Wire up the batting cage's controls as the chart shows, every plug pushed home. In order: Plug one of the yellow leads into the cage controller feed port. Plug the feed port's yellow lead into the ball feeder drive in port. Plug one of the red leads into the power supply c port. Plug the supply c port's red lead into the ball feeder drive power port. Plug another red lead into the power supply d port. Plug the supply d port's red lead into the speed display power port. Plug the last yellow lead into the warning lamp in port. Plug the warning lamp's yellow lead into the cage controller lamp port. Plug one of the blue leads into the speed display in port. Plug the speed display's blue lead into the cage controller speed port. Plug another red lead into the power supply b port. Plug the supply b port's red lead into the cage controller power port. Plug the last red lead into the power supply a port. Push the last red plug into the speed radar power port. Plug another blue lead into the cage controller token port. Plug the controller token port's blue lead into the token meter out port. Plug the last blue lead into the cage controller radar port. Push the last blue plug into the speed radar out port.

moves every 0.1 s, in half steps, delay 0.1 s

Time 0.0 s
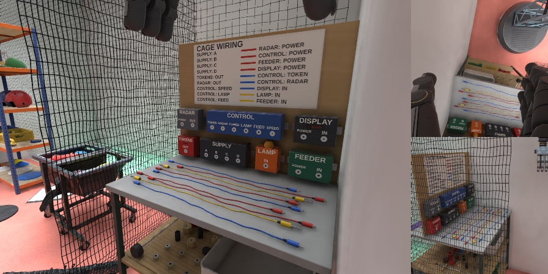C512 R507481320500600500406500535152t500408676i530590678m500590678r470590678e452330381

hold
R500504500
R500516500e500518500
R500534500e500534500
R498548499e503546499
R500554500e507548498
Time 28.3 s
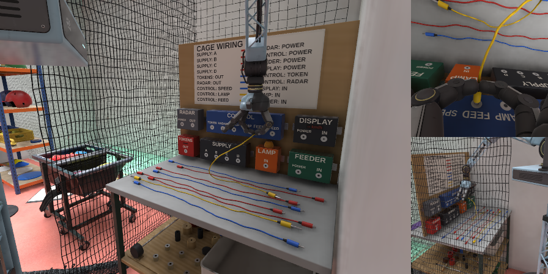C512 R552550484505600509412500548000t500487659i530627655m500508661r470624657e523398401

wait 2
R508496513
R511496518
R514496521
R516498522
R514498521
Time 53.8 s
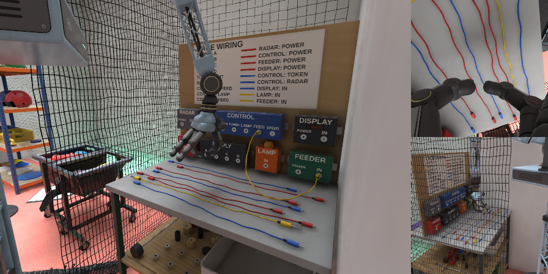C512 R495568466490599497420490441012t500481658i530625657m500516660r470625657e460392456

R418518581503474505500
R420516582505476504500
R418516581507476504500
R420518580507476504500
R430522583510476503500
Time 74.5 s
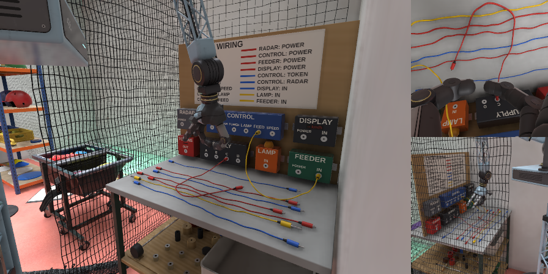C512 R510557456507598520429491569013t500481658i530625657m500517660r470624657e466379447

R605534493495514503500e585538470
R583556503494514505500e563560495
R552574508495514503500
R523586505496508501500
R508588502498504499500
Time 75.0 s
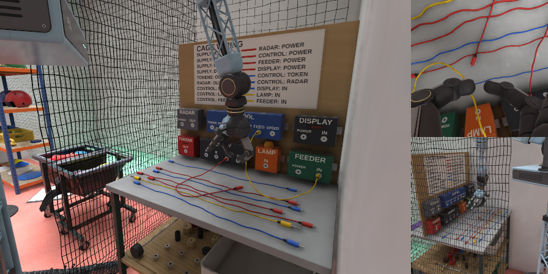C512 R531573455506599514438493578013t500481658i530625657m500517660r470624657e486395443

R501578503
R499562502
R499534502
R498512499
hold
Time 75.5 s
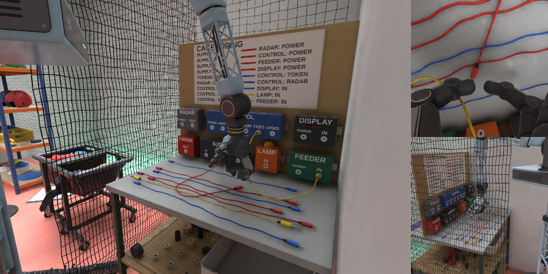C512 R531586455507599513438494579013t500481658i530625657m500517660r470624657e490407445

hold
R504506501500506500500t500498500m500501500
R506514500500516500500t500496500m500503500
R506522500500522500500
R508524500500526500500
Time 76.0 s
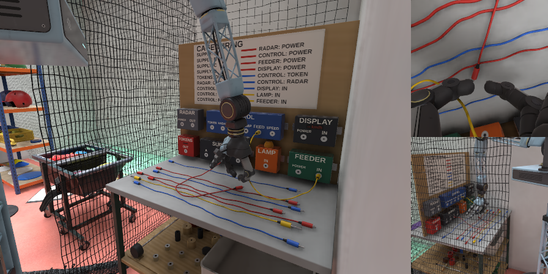C512 R532588455508599513444494583017t500479658i530625657m500519660r470624657e491408445

R508526500500526500500
R506526500500524500500
R506524500502518501500
R506524500501510498500
R503528499
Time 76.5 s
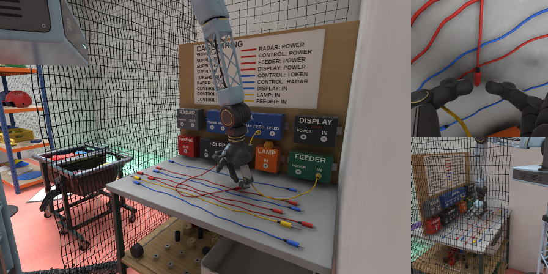C512 R534595455510599511462493592020t500477658i530625657m500520661r470624657e494415445

R499528502
R502518501
hold
R500506500502500501500
Rt500499502
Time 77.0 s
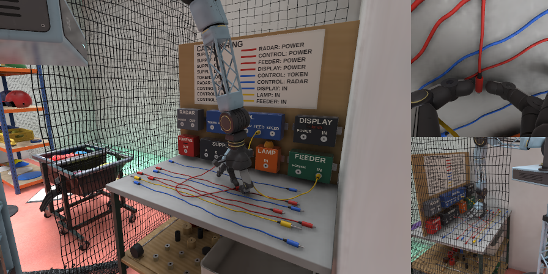C512 R534598455511599511462494592019t500478656i530625657m500520661r470624657e493419446

hold
Rt500501502m500498499
Rt500504502m500494500
hold
Rt500498501m500495500
Rm500494500
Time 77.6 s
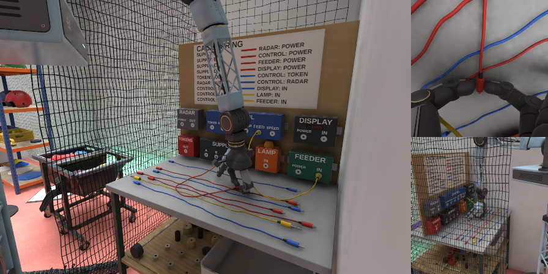C512 R534598454511599511462494593011t500481657i530625657m500515660r470624657e493419446

Rm500495500
Rm500495500
Rt500502501i500499501m500497498
Rt500505500i500496503m500493496r500495504
Rt500508498i500493506m500490493r500493506
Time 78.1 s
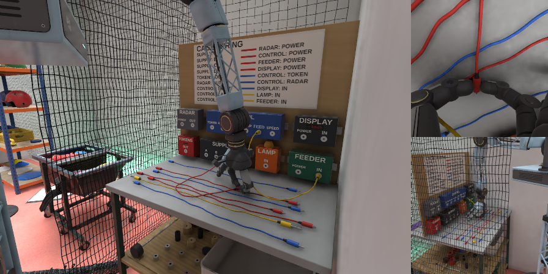C512 R534598455511599511462494592008t500479656i530625657m500510660r470624657e493419446

R499502504t500508498i500493506m500489494r500492506
R499482504i500492506r500492506
R497458501i500492506m500489494r500492506
R491436489504496501500t500505499i500492506m500492496r500492505
R480426477507494504500t500503499i500493505m500495497r500492505
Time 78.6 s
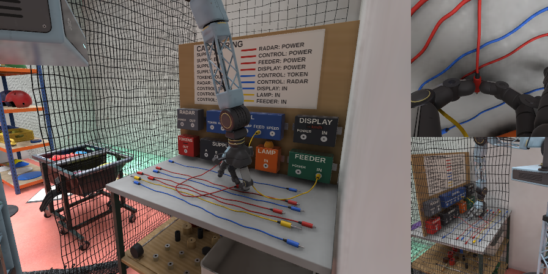C512 R534595455511599511462493592005t500481657i530614666m500509660r470613666e493415446

R465432464507492504500t500504499i500499501r500495503e473440500
R456446453507492504500i500503497m500494497r500500501e466454508
R447472443
R445492441500500500500t500505497i500502498m500493496
R448520440496504499500t500506497i500496503m500491495r500498501
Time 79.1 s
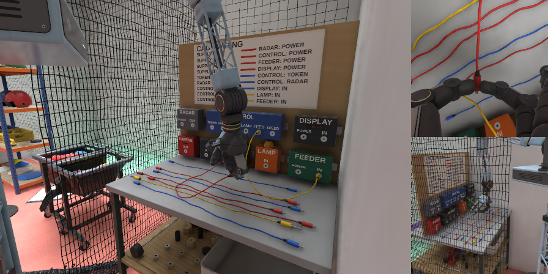C512 R525580445508598518457487590005t500481658i530611668m500509660r470608669e486402447

R454540448492506498500i500493504
R465562459492508498500e468572542
R475570473492508498500t500507496i500495503m500489494r500496502e471580539
R487566488i500495503r500495503e483572528
R495552496t500508496i500494503m500488493r500494503
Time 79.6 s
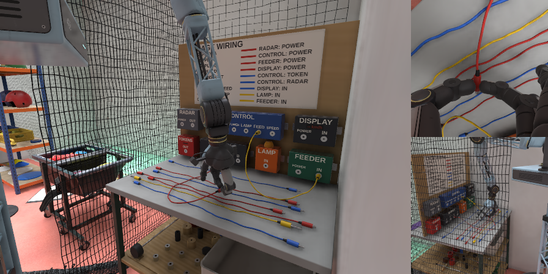C512 R515591433510599512462492592005t500481658i530605671m500509660r470605671e478415456

R501530498i500494503r500494503
Ri500495502r500495502
R498508499i500493503m500487493r500495502
hold
Ri500495503
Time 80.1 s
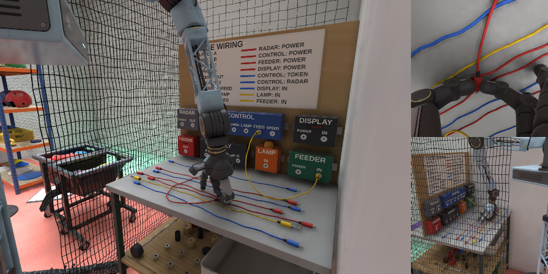C512 R515597433510599513462492592005t500481658i530602673m500509660r470596675e478422457

Rt500506497i500500501m500492495r500506497
Rt500500499i500511494m500502498r500519489
Rt500497500m500510500r500519489
R497504501t500495500i500510493m500511500r500521486
Rt500495501i500516488m500510501r500514490
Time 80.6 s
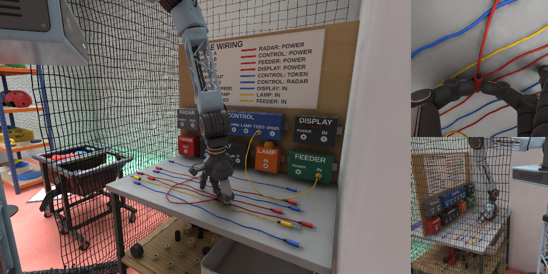C512 R515598432510599512463492592008t500481657i530610668m500513659r470611667e478422457

Rt500495502i500513490m500504501
Rt500495502m500501500
Rm500499500r500501499
Rt500496503
Rt500496503
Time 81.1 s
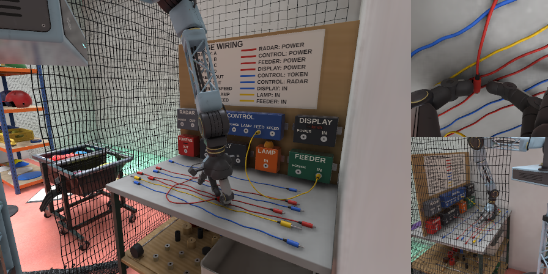C512 R514598433510599512462493592020t500478656i530625657m500521660r470624658e477422458

hold
R501500498r500502498
R501486498
R501470498t500497503
R497458497t500499501
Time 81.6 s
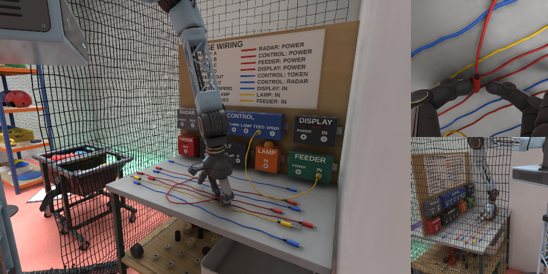C512 R514597433510599511462493592021t500476658i530625657m500521660r470623659e477421458

R493454496t500502499
R489458494
R487466494
R489482494
R496492499
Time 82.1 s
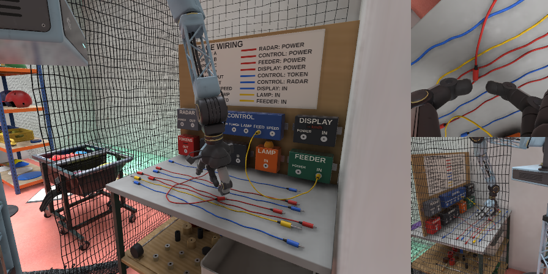C512 R512586431511599512462493592021t500476658i530625657m500521660r470623659e475410457

hold
R500500500
Rt500501500m500499500r500502498
R499508497500494500500t500501499m500498499
R497514497500486500500t500503498i500498502m500495498r500499500
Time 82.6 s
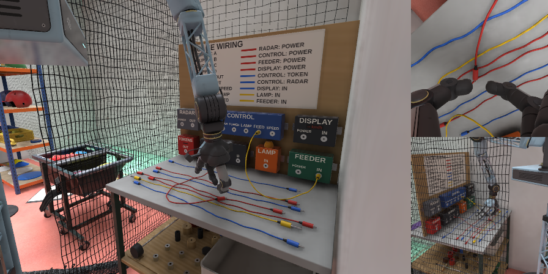C512 R512585431510599512462493592021t500477658i530625657m500520660r470623659e475410456

R495522494500478500500t500500499i500500499m500499500r500502498e484532518
R493524496500474500500t500502499i500499501m500497499r500502498
R492528493498474499500t500501501i500502498m500502501r500505496
R495524494500478500500
R497526495500484500500m500502501r500505496
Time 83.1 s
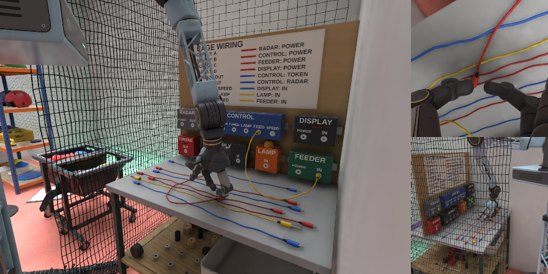C512 R511591430508599513446494584015t500479657i530622659m500517659r470620661e472418460

R497526497500490500500
R498530499
R499528502
R500520500
hold
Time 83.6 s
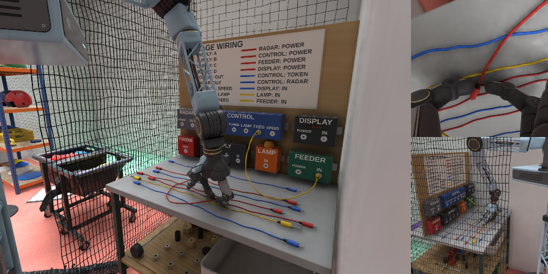C512 R510598430507599513439494579017t500479658i530623659m500519660r470624657e472426461

Rt500499501
hold
Rt500500501i500502498m500499500
Rt500504501m500495500
hold
Rt500504501m500495500
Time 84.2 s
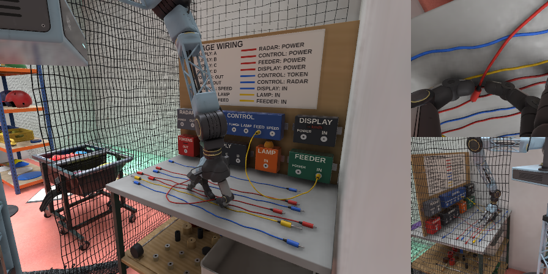C512 R510598429507599512439494579014t500480657i530622659m500518660r470625657e471427462

Rt500498501m500495500
Rm500495500
Rm500495500
Rm500495500
Rt500504499i500502498m500495497r500498501
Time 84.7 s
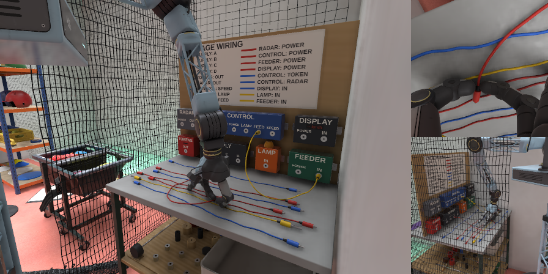C512 R510598430507599513439494579006t500481657i530622660m500510660r470625657e471427462

Rt500509497i500498501m500489493r500495504
R498502499t500513494i500494505m500483488r500493506
R489484494t500512495i500493506m500484490r500492506
R481464488i500493505m500484490r500492506
R478446483t500510496i500494504m500485491r500492506e478458504
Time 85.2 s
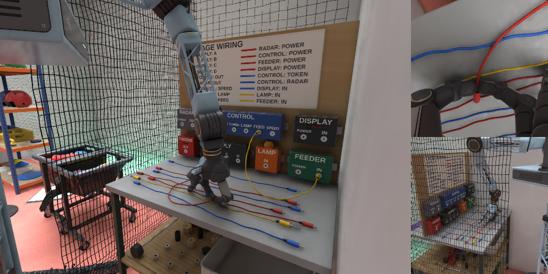C512 R509598429507599513439494579000t500484656i530615665m500507659r470617663e471426461

R481440481t500506498i500495504m500489495r500492505
R500436487499502502500t500505498i500493504m500491495r500492505
R525434495499504504500t500507497m500489494r500492505
R558436503496506505500t500508496m500487492r500492505
R581440511496506507500t500510496i500495502m500485491r500492504e575410429
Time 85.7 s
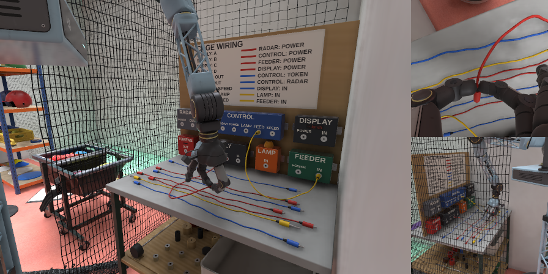C512 R508582426506599513441493580001t500484657i530604672m500508660r470605671e470411459

R596444514496506507500t500511495i500495503m500483490e579422422
R605448508498504506500t500510495i500494503m500484490r500496502e571442428
R608460498498500506500t500509495i500495502m500485491r500496502e557472447
R610470491499496504500t500505498i500497501m500490495r500496502e542498467
R610484484499492502500i500497501
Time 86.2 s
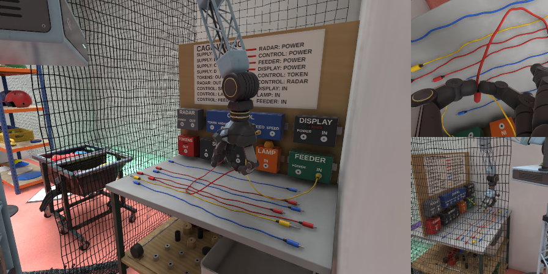C512 R532569428502599510444492582000t500485657i530597676m500508660r470596676e487394442

R607494479500490500500r500499500
R607508486502486501500t500506497m500489494
R604520501503482499500m500490494
R590536533505478497500m500489494
R572550558506476495500r500501500
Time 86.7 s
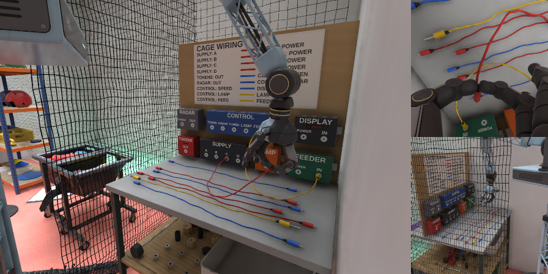C512 R560568426499599511435491576001t500484658i530594676m500508661r470594677e498404438

R559560571506474494500t500508496m500487492
R554564574508470494500t500509495m500485491
R557566571510468495500t500510495m500484490
R559564567510470495500t500511494m500482489
R554552563508478496500t500512493m500480487
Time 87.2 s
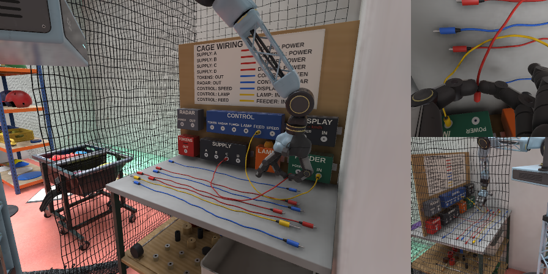C512 R576583442498599516419489557000t500484658i530594676m500508661r470595677e505424437

R547538559
R540520554503496497500
R529508547
R517500533t500511494m500482489
Rt500510495m500484490r500499500
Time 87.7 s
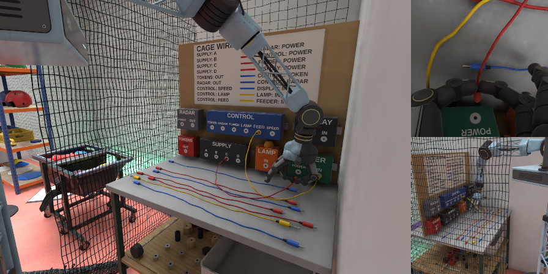C512 R588592457498598518413489548000t500485658i530594676m500508660r470595677e508442436

Rt500506497i500499501m500489494r500498500
Ri500499500m500490494r500499500
Ri500507497r500508497
Rt500506497i500512494r500512494
Ri500512494r500512494
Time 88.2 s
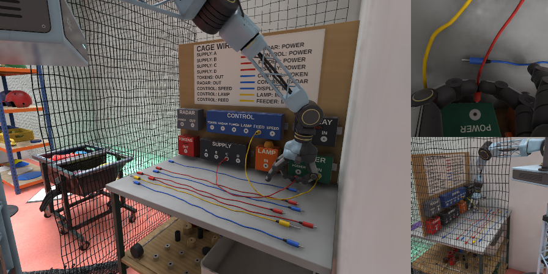C512 R588592458498598519413489548001t500484658i530595676m500508661r470595676e508442436

Ri500511493r500511493
Ri500511493r500511493
Ri500511493r500511493
Ri500511492r500511492
Ri500509493r500510492
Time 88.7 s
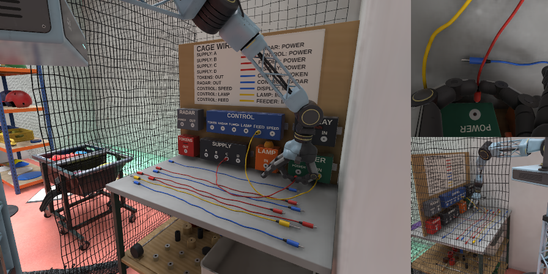C512 R588592458498598519413489548001t500484658i530615665m500508661r470615665e508442436

Ri500504497
hold
hold
R504490501
R509480505
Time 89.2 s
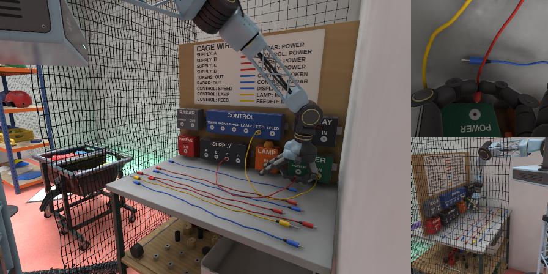C512 R588592458498598519413489548001t500484658i530622659m500508661r470624657e508442436

R510476507
R510478507
R508490507
R506500508
R502508507
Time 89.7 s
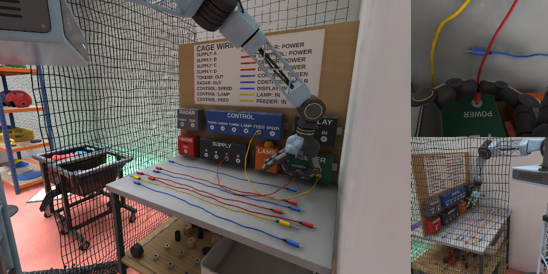C512 R591587460499598519413489548001t500484658i530622659m500508661r470625657e507440436

R504504508
R503500505
R503498505
R503496505
hold
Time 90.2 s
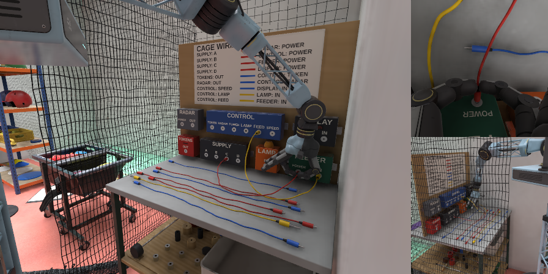C512 R591588462498598519413489548001t500484658i530622659m500508661r470625657e507442436

R503496505
R505498506
R506498508
R507498511
R505498510501500498500
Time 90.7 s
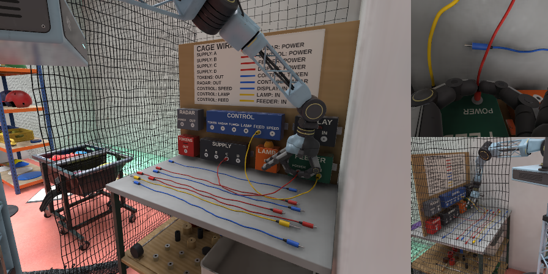C512 R592587462498598519413489548001t500484658i530622659m500508661r470625657e507443436

R503500509
hold
hold
R504500514
R507500517
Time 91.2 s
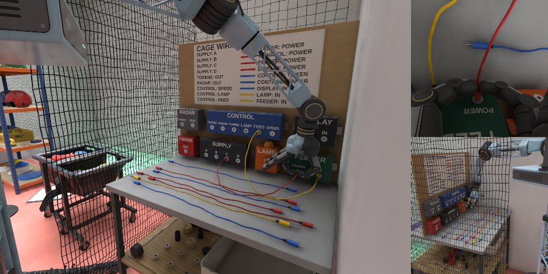C512 R592587463499598519413490548001t500484658i530622659m500509661r470625657e507443436

R509500519
R510500522i500504496r500503497
R507500523
R505500523r500503497
R502500515r500503497
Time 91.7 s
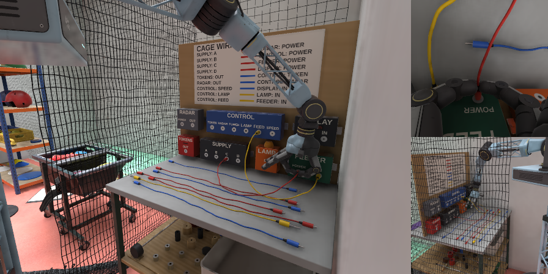C512 R592587463499598519413490548001t500485657i530626656m500509660r470626656e507443436

R500500508
R498500506
R500500506
hold
hold
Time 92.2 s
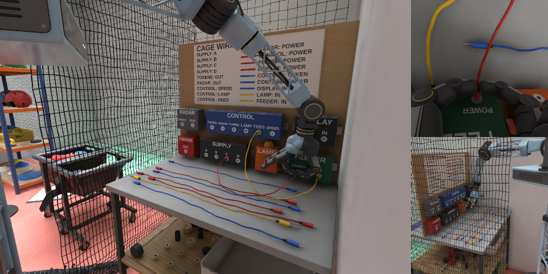C512 R592587463499598520413490548001t500484658i530626655m500509660r470627655e507442437

R505498512
R506498514
R509498519
R510498522
hold
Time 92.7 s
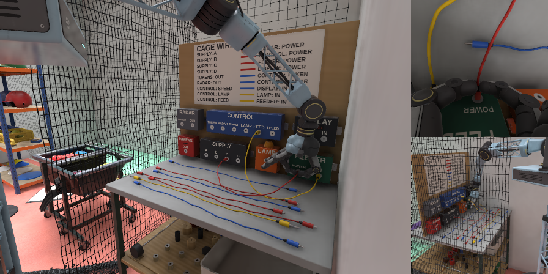C512 R592587463499598519413490548001t500485657i530626655m500509660r470627655e507443436

R509500519
R505500512
R498500508
R498500506
hold
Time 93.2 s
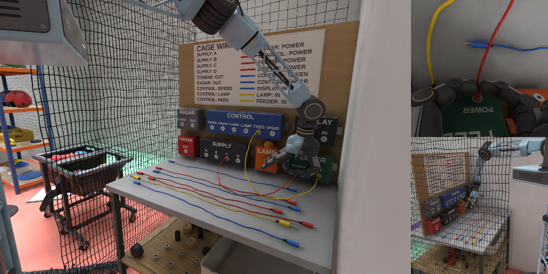C512 R592587463499598520413490548001t500484658i530626655m500509660r470627655e507442437

hold
R501500504t500501500i500499502m500504500r500498502
Rt500497500m500509499
R499500502t500494500m500513499
R499500502t500493500m500511499
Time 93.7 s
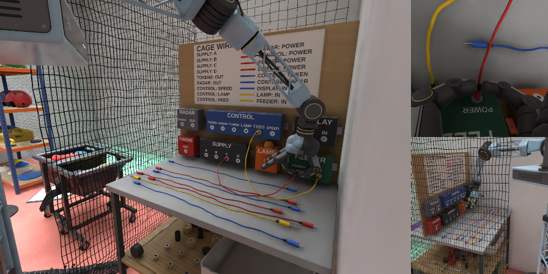C512 R592587463499598520413490548008t500483658i530625656m500514660r470625656e507443437

Rt500496500m500504500
Rt500499500m500499501
R501504498503498499500
R501508498506494495500
R499512496508494494500m500499500e518488483
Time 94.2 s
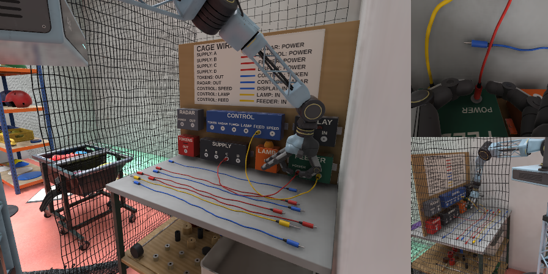C512 R592588463500598520412490547018t500479658i530624658m500520660r470625657e507443437

R499512497510494495500e519488481
R499508497
hold
hold
hold
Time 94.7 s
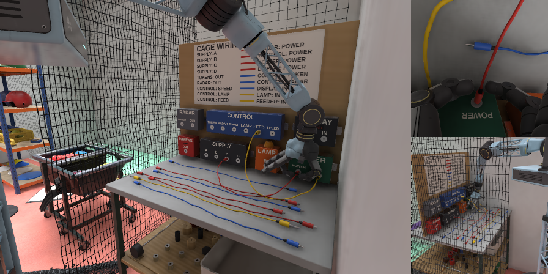C512 R592590463502597525410490543018t500479658i530624658m500519660r470625657e510441434

R499500497t500501500m500498500
R496500499t500505500m500495500
R496498499m500495500
Rt500504500m500495500
Rt500504500m500495500
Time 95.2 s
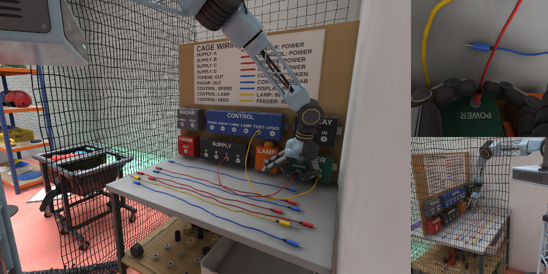C512 R592590463502597525410490543008t500483658i530624658m500514660r470625657e510440434

Rm500495500
R499500502t500504500m500495500
Rt500502498m500495497r500499501
R501500503t500509494i500497503m500485490r500496504
R503502503t500514491i500493506m500477484r500492507
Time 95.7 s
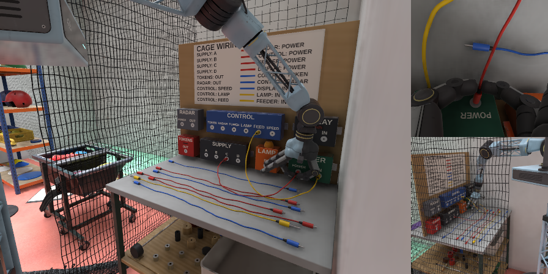C512 R592590463502597525410490544002t500485658i530624658m500510660r470625657e510440434

R506500508500498500500t500516490i500490508m500475482r500491507
R508498513t500517489i500491507m500473480r500492507
R511498518t500519488i500492506m500471478r500492506
R512498523t500520487i500492505m500469476r500492505
R509496526t500518489i500494504m500470477r500492505
